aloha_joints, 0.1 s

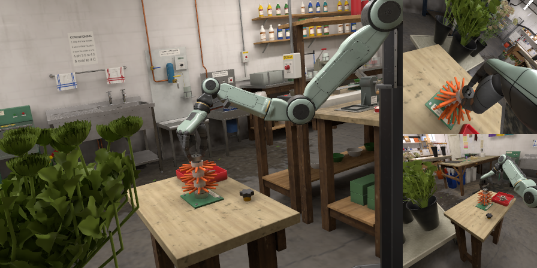R joints 40 38 77 27 -89 -43, 661 -353 176, 0 0 -100, 99 16 0, 21, tips 19 28 148, 20 83 150, 8 54 76, -14 51 67. Torso joints 674. Camera 1179 721 508, -45 -87 -21, -87 48 -12
[0.703, 0.667, 1.349, 0.475, -1.561, -0.754, 0.18, 0.019, 0.028, 0.148, 0.020, 0.083, 0.150, 0.008, 0.054, 0.076, -0.014, 0.051, 0.067, 0.674]

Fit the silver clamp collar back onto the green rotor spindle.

[0.703, 0.662, 1.339, 0.475, -1.546, -0.762, 0.06, 0.019, 0.032, 0.147, 0.020, 0.079, 0.149, 0.008, 0.054, 0.076, -0.013, 0.051, 0.067, 0.674]
